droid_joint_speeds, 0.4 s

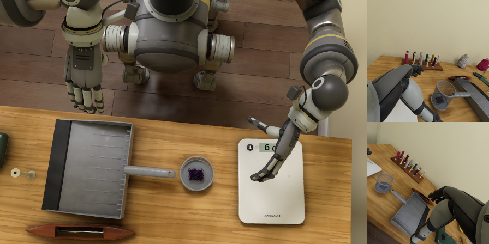R joints 124 40 -79 129 -105 98 -94, 523 -70 331, 0 0 -100, 100 0 0, 81, tips 13 -10 103, 18 89 104, 3 90 105, -11 90 102, -24 88 86. L joints 28 40 8 115 74 -66 40, 599 241 186, 10 -80 -59, -99 -11 -2, 81, tips 12 25 95, 18 -104 94, 3 -105 96, -11 -105 93, -24 -100 76. Torso joints 198. Camera 714 98 1022, -19 -1 -98, -9 100 1

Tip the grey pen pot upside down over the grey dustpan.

[0.00, 0.00, 0.00, 0.00, 0.00, 0.00, 0.00, 0.00, 0.000, 0.000, 0.000, 0.000, 0.000, 0.000, 0.000, 0.000, 0.000, 0.000, 0.000, 0.000, 0.000, 0.000, 0.000, -0.01, -0.52, -0.03, -0.56, 0.41, 0.40, -0.46, 0.00, 0.000, 0.000, 0.000, 0.000, 0.000, 0.000, 0.000, 0.000, 0.000, 0.000, 0.000, 0.000, 0.000, 0.000, 0.000, 0.000]
